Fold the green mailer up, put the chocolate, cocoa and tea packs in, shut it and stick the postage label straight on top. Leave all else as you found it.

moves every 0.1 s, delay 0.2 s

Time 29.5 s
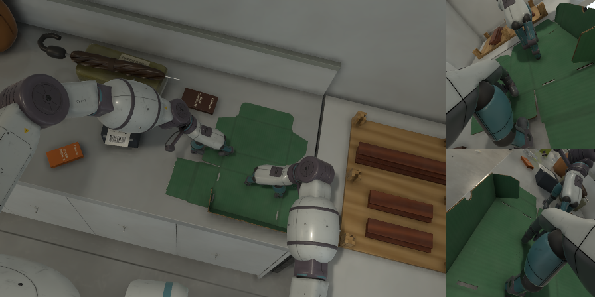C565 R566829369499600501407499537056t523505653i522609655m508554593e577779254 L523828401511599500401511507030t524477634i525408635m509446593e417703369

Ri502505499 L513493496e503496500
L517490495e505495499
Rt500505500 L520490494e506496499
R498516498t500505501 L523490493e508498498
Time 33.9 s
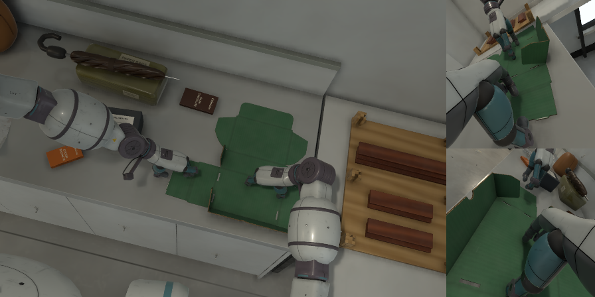C565 R567830368499600501407499537063t520501653i521613655m508554593e578778253 L493826378511599500401511499030t525477633i525408635m509446593e382696372

Ri503486501 L503516501
R501516498t504508501 L506504501
R499516498t503509501i502485501 L511504498t499500501
Rt503510501 L513503497
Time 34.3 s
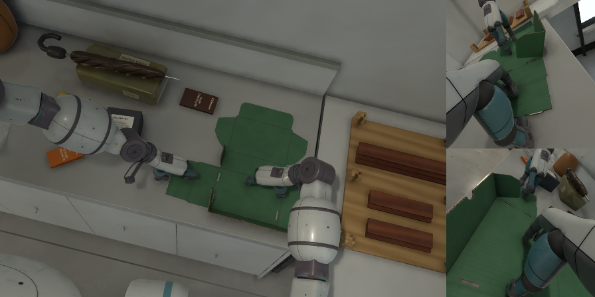C565 R567830368499600501407499537063t520501653i521613654m508554593e578778253 L493833378511599500401511499029t525476632i525408635m509446593e383702371

R499516498t504511501i503485501 Lt500500502
Rt504512501 Lt500498501
Rt504514501 L506503500t501497500
Rt504515501i503486501 L506502500
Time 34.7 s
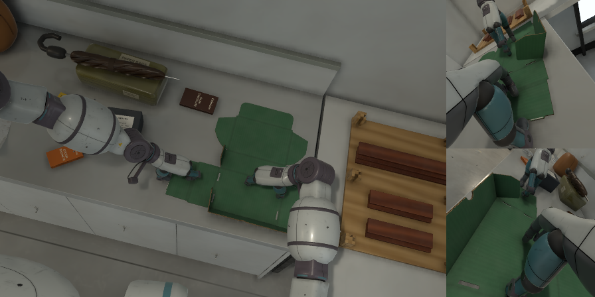C565 R566830368499600501407499537062t521500653i521611655m508554593e578778253 L495832377510599500401510499031t523478634i525408635m509446593e386700372

Rt504516501 L506502500t501496499
Rt504517501 L506501500
Ri503485501 L506499500
Rt505518501 L507498500t501495498
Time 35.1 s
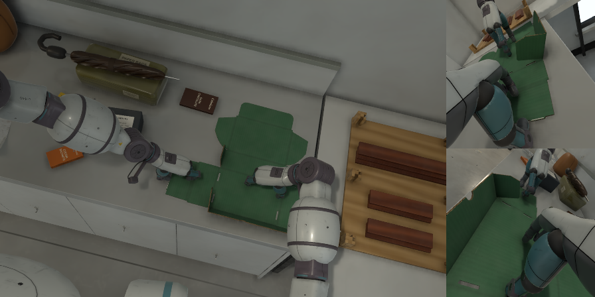C565 R566830368499600501407499537062t521500653i521611655m508554593e578779253 L495832377510599500401510499031t523478635i525408635m509446593e386700372

Rt505519501 L507496500t502495497
Rt505520501 L508495499t502494496
Rt503517500i503485501 L509494499
L510495498
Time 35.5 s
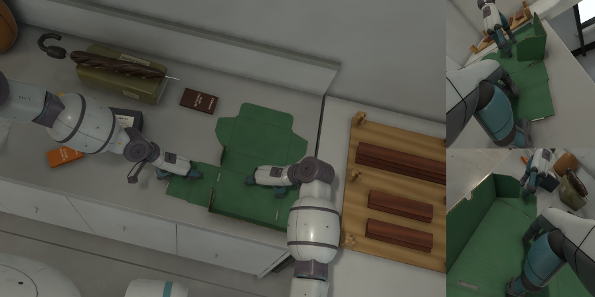C565 R566829368500600501407499537055t523507654i521610655m508554593e578778253 L495830377511599500401511499031t524478635i525408635m509446593e385699372

Ri503489500 L510495499t501495496
Rt501508500i503489500 L511494499
R501517498t500506500i503491500 L511493499
Rt500504500i503491500 L507491500t499502501
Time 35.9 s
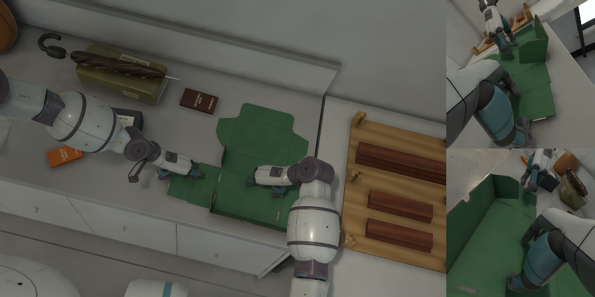C565 R566829368500600501407499537047t524513653i522607655m508554593e578778253 L498828377511599500401511499026t525473631i525408635m509446593e388697372

Rt499502500i502492500 L507489499t499504503
Rt499500500i502492501 L510487499
Rt498499500 L514486498
Rt498498500i502494501 L518488496
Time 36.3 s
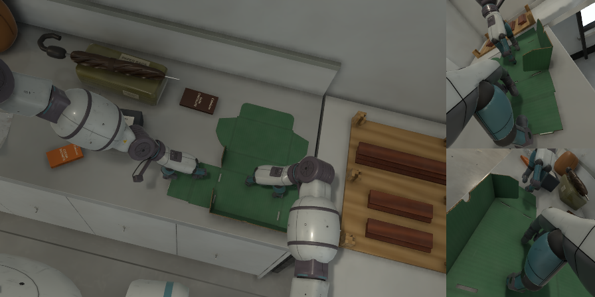C565 R566829368500600501407500537048t524512653i522607654m508554593e578778253 L501823376511599500401511499029t524476633i525408635m509446593e391691372

Rt497497500i501495501 L520490496
R502517497t497496500i501496501 L511493498500500498500
R503517497t497494500i501497501 L489495505500500494500
R503517497t496492500i501497500 L471499509499500491500
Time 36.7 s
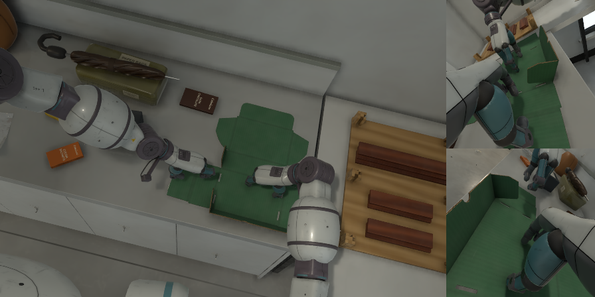C565 R566829368499600501407499538047t523513653i522607655m508554593e578778253 L507818374512599501401512499029t524476633i525408635m509446593e397686372

Rt496490500i501497500 L469510510499500490500
R503517498t496488500 L477521508499500490500
Rt496488500i501499501 L483528506499500490500
Rt496487499i501500500 L485528505500500491500
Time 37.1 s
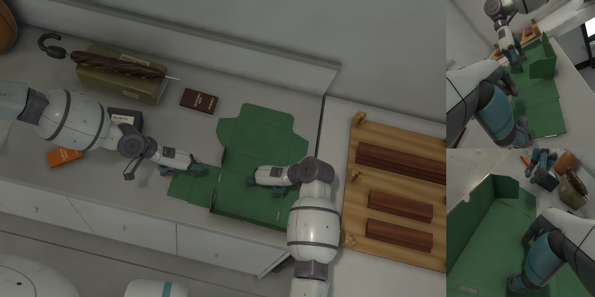C565 R566829368500600501407499538048t522512653i521607655m508554593e578778253 L496820377525597500403525499029t524476633i525408635m509446593e369707369

Rt496488499i501500500 L488521504500500494500
Rt498490499 L495510503
Rt499492499 L500504502
Rt501500500 L502503501
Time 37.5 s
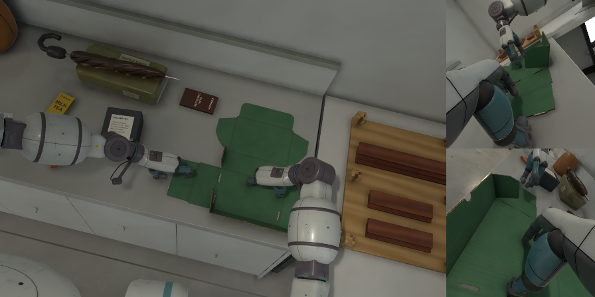C565 R567830368499600501407499537061t519500653i521610654m508554593e578778253 L492827378534594501406534500029t524476633i525408635m509446593e353730359

Rt501501500i501499501
Rt502502500
Rt502503500 L503503500500500501500
Rt502504500 L506506499500500507500
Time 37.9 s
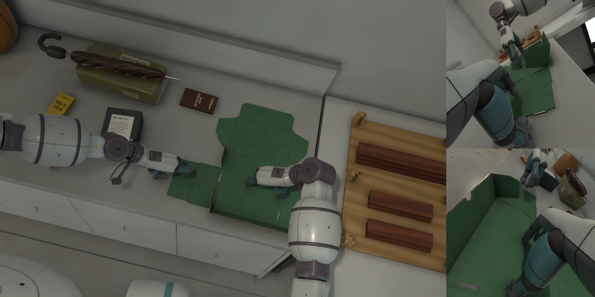C565 R567830368499600501407499537062t519500653i522611655m508554593e578778253 L492828378534594501406534499029t524476633i525408635m509446593e353731358

Rt503505501 L509508498500500513500
Rt503506501 L510507500500499516500
Rt504507501 L507510500500499516500
Rt503508501 L503510502500500510500
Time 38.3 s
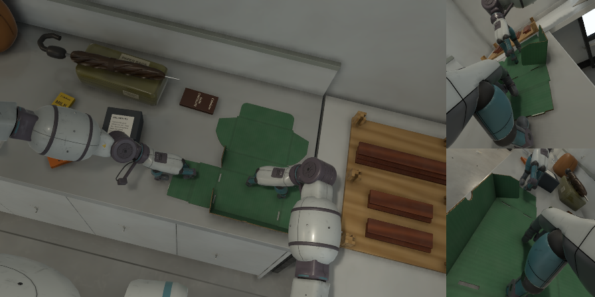C565 R567830368499600501407498537061t520501653i522611655m508554593e578778253 L494830377520598500402520499029t524476633i525408635m509446593e372711369

L500510502
Rt504508501i500496501 L499507501
Ri500495501 L502504501
R499516499t505510501
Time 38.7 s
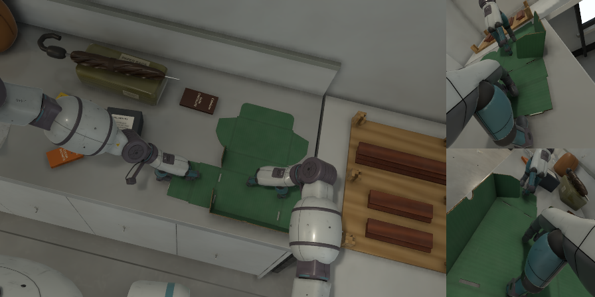C565 R567830368499600501407499537061t520502653i521612655m508554593e578778253 L494833377512599500401512498027t524474632i525408635m509446593e383702371

L503504500500500500500t500503502
Rt506511501
Rt506512501i501495500 Lt500502502
L502504501t500502502
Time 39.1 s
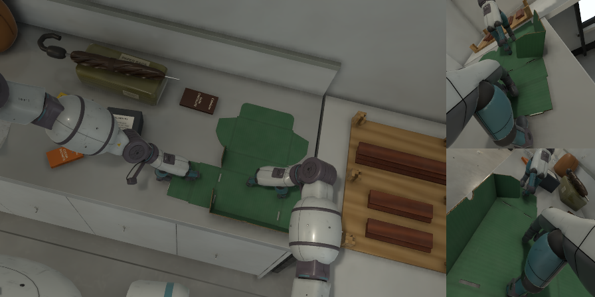C565 R567830368499600501407499536061t520502653i521612655m508554593e578778253 L494833377511599500401511498029t524476633i525408635m509446593e385701371

R501516498t506513501 L505504500
R503516497 L508504499
R501516498t507514501i501493501 L510504498
R499516499 L510504498
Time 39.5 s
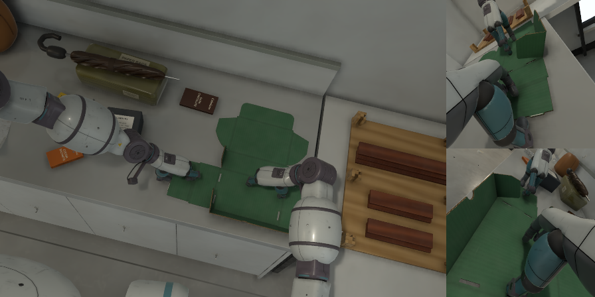C565 R568830368500600501407499536060t520503653i521614654m508554593e578778253 L495832377510599500401510498030t524477634i525408635m509446593e386700372

R498516499t507513500i501491501
Ri502490501 L506503499
Rt507513500 L505502499t501498500
Rt505511501 Lt502497499
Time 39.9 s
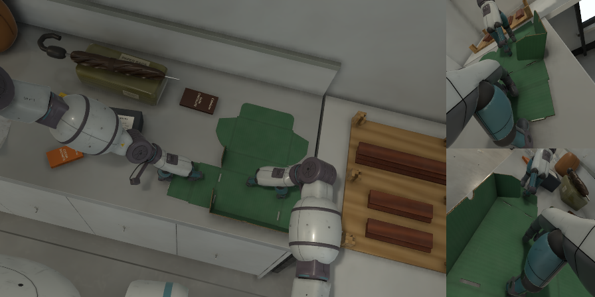C565 R567830368500600501407500536056t522507653i521612654m508554593e578778253 L497832377510599500401510498032t523479635i525408635m509446593e388699372

R500516498i502491502 L505501499
Rt504509501 L506501499t502496498
Ri501490501 L506500499t502496498
Rt503507501i502490501 L506499499t502495498
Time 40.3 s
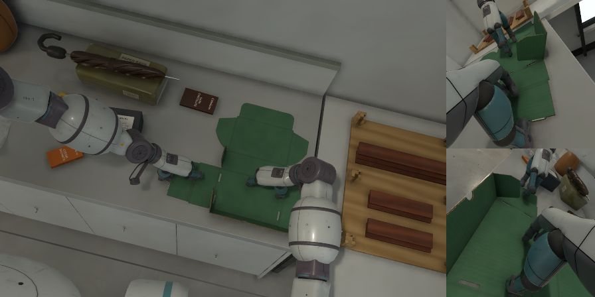C565 R567829368500600501407500537054t524508654i521612655m508554593e578778253 L497832377511599500401511499032t524479635i525408635m509446593e388699372

Rt502507500 L507497498t502495497
Rt502506500 L508496498t502495497
Lt502495496
Rt501506500i502491500 Lt501494496
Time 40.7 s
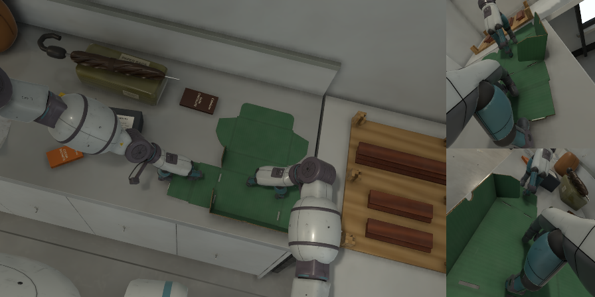C565 R567829368500600501407499537054t523507654i521611655m508554593e578778253 L496830377511599501401511499031t524478635i525408635m509446593e387698372

Rt501506500
Rt501505500
Rt500505501 Lt501495497
Ri502493501
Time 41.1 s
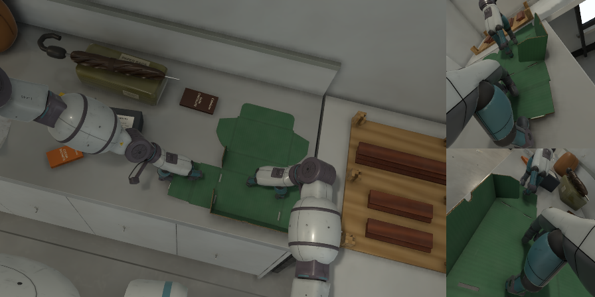C565 R567829368500600501407499537054t523507653i521609654m508554593e578778253 L497830377511599500401511499029t525476633i525408635m509446593e387698372

Ri502494501 L508499498
Rt500505500 L510497498
Rt499504500i502495501 L511495498
L512495498
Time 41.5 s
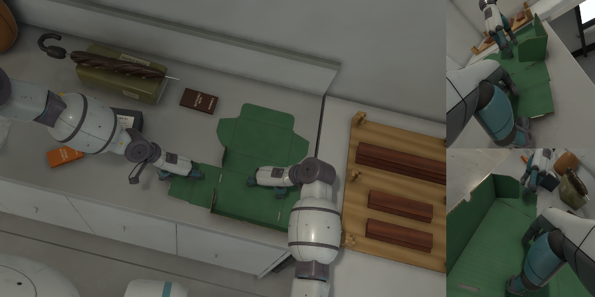C565 R567829368500600501407500537054t523507654i521608655m508554593e578778253 L497829377511599500401511499029t525476633i525408635m509446593e387698372

Rt499504500i502497501 L512494498
Ri502498501 L513493498t500497498
Rt499503500 L515490497t500497499
Ri502500501 L517488496
